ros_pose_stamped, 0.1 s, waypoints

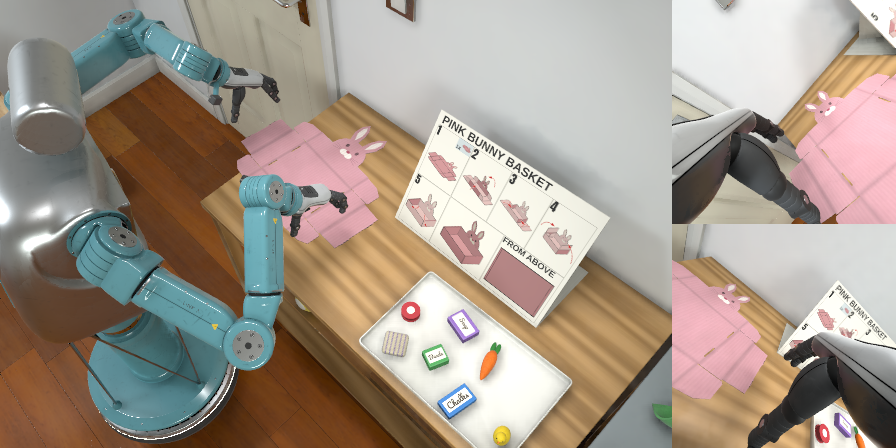R 499 -289 157, 0 0 -100, 100 0 0, 96, tips 15 -12 123, 21 106 124, 4 106 125. L 544 65 186, 0 0 -100, -100 0 0, 96, tips 15 12 123, 21 -106 124, 4 -106 125. Base. Camera 192 -1008 1268, 25 51 -83, 83 -55 -8
right_pose: {position: {x: 0.4987, y: -0.2885, z: 0.1565}, orientation: {x: 0.707, y: 0.707, z: 0.000, w: 0.001}}
right_gripper: {position: 0.0960}
right_thumb: {thumb_x: 0.0150, thumb_y: -0.0120, thumb_z: 0.1231}
right_index: {index_x: 0.0212, index_y: 0.1056, index_z: 0.1243}
right_middle: {middle_x: 0.0040, middle_y: 0.1063, middle_z: 0.1253}
left_pose: {position: {x: 0.5443, y: 0.0650, z: 0.1861}, orientation: {x: 0.707, y: -0.707, z: 0.001, w: 0.000}}
left_gripper: {position: 0.0960}
left_thumb: {thumb_x: 0.0152, thumb_y: 0.0120, thumb_z: 0.1231}
left_index: {index_x: 0.0212, index_y: -0.1057, index_z: 0.1242}
left_middle: {middle_x: 0.0041, middle_y: -0.1062, middle_z: 0.1253}
base: {forward: 0.0000, left: 0.0000, turn_left: 0.000}

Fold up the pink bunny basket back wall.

right_pose: {position: {x: 0.4992, y: -0.2890, z: 0.1560}, orientation: {x: 0.707, y: 0.707, z: 0.000, w: 0.000}}
left_pose: {position: {x: 0.5448, y: 0.0645, z: 0.1858}, orientation: {x: 0.707, y: -0.707, z: 0.000, w: 0.000}}
base: {forward: 0.0260, left: -0.0646, turn_left: 0.038}
